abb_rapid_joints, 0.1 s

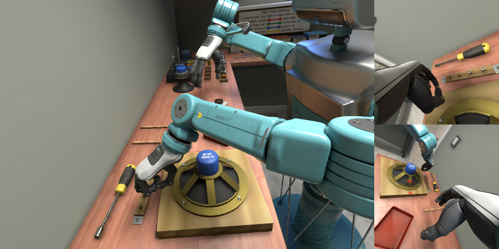R joints 123 50 -71 123 94 -83 43, 459 -136 1063, 0 0 -100, 83 56 0, 81, tips 15 -1 124, 21 94 126, 4 95 126. L joints 119 33 -105 92 65 -77 84, 651 184 913, 1 0 -100, -94 -34 -1, 0, tips 18 -35 106, 19 -56 108, 7 -44 66. Torso joints 176. Base. Camera 575 529 1310, -3 -85 -53, -99 10 -10
T_ROB_R: MoveAbsJ [123.3,50.3,-71.3,122.6,93.7,-83.0,42.5], vmax, fine, tool0;
T_ROB_R: g_MoveTo 80.7;
T_ROB_R: Set_thumb [14.6,-1.3,124.2];
T_ROB_R: Set_index [21.0,94.2,125.5];
T_ROB_R: Set_middle [4.3,94.8,125.5];
T_ROB_L: MoveAbsJ [119.4,32.6,-104.6,92.0,64.9,-76.8,84.0], vmax, fine, tool0;
T_ROB_L: g_MoveTo 0.4;
T_ROB_L: Set_thumb [17.6,-34.6,106.0];
T_ROB_L: Set_index [19.2,-55.7,107.8];
T_ROB_L: Set_middle [6.6,-44.3,66.5];
Set_torso [176.3];
Set_base [0.0,0.0,0.0];

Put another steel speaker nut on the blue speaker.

T_ROB_R: MoveAbsJ [123.2,50.3,-71.4,122.6,93.6,-82.9,42.5], vmax, fine, tool0;
T_ROB_R: g_MoveTo 80.9;
T_ROB_R: Set_thumb [14.7,-1.6,124.3];
T_ROB_R: Set_index [21.0,94.6,125.6];
T_ROB_R: Set_middle [4.4,95.6,125.5];
T_ROB_L: MoveAbsJ [121.6,42.4,-105.9,104.7,63.9,-78.1,85.9], vmax, fine, tool0;
T_ROB_L: Set_thumb [18.3,-37.2,104.9];
T_ROB_L: Set_index [19.6,-52.9,106.5];
T_ROB_L: Set_middle [6.6,-44.3,66.3];
Set_torso [177.2];
